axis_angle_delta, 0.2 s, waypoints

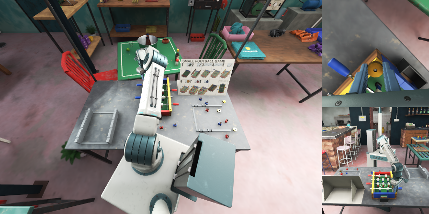R 389 -592 101, 2 -1 -100, -31 -95 1, 25. Base. Head -67 56. Camera -49 85 813, 22 -51 -83, -92 -39 0

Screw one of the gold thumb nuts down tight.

position: -0.1 0.0 -0.1; rotation: 0.02 -0.01 -1.00 30.7; gripper: 1.5
base: 0.0 0.0 0.0
head: 0.1 0.0
